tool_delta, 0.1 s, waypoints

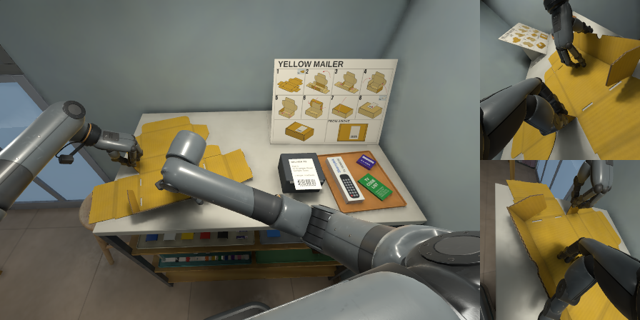R -166 562 348, 20 96 -18, -70 26 67, 96, tips 17 -23 118, 28 94 127, 6 96 124, -17 98 121. L -356 536 444, -2 100 8, -95 1 -31, 0, tips 16 -34 123, 24 -47 124, 6 -48 123, -13 -48 121. Base. Head -17 50. Camera 593, 0 76 65, 100 0 0

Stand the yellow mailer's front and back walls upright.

R498506517503500499491t500517506i501506498m500505501r499501500 L493502505500501499500t504470487i498518491m500504498r500504498 B500500500 E505499
